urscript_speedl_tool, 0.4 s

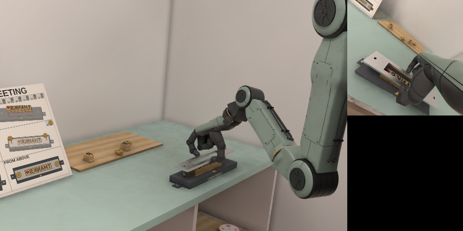R 148 533 1469, 0 100 0, -79 0 62, 28, tips 22 24 130, 22 88 131, 8 54 76, -13 51 67. Base. Camera 585, 2 26 97, 100 -8 0

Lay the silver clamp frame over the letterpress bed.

speedl(in_tool([-0.001, -0.001, 0.018, -0.01, 0.03, 0.00]), a=5)
rq_move(228)
set_thumb([0.000, 0.000, 0.000])
set_index([0.000, 0.000, 0.000])
set_middle([0.000, 0.000, 0.000])
set_ring([0.000, 0.000, 0.000])
set_base([0.000, 0.000, 0.000])
